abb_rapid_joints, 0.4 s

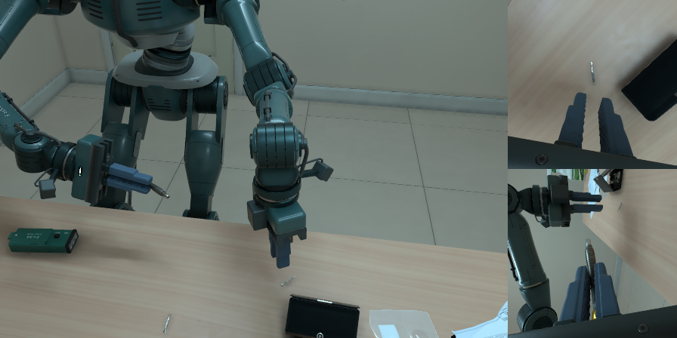R joints 66 10 -86 65 -25 31 -19, 524 171 127, 5 98 -19, 28 -19 -94, 7. L joints 60 26 -16 45 24 -101 109, 601 424 71, 3 6 -100, 88 46 6, 16. Torso joints 324. Camera 1139 472 631, -80 -14 -58, -17 99 0
T_ROB_R: MoveAbsJ [66.4,10.4,-86.3,65.0,-24.6,30.9,-19.1], vmax, fine, tool0;
T_ROB_R: g_MoveTo 7.4;
T_ROB_L: MoveAbsJ [60.3,26.1,-16.3,45.0,24.3,-101.2,109.1], vmax, fine, tool0;
T_ROB_L: g_MoveTo 16.0;
Set_torso [323.9];

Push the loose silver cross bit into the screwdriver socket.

T_ROB_R: g_MoveTo 0.5;
T_ROB_L: MoveAbsJ [59.1,27.3,-11.2,40.1,23.5,-100.0,121.3], vmax, fine, tool0;
